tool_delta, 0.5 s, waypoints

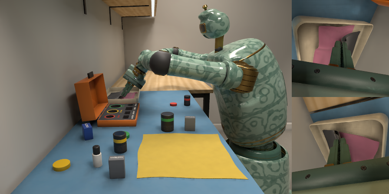R -120 254 1326, -59 81 2, 81 59 -3, 3. L -120 257 1106, -59 80 2, -80 -59 2, 3. Base. Camera 1087, -1 24 97, 100 3 0

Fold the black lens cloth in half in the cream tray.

R500526501498500500497 L500475500501500500497 B500500500
